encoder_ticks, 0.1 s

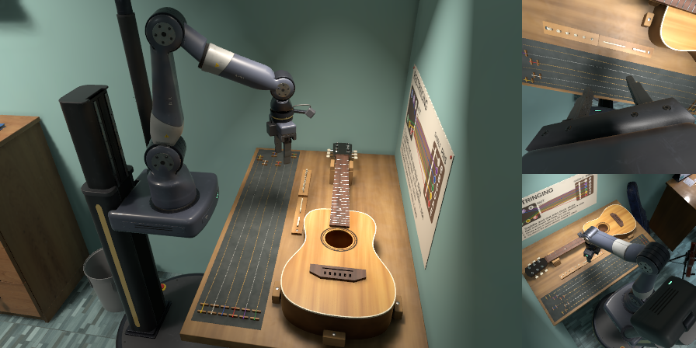R joints -13 15 99 0 66 -16, 408 82 202, 0 0 -100, 48 -88 0, 63. Torso joints 527. Base. Camera 569 -975 816, -18 82 -54, 98 19 -4
1898,2217,3179,2048,2798,1870,63,527,0,0,2048

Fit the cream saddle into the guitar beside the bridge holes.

1918,2253,3179,2052,2760,1688,23,527,0,0,2048
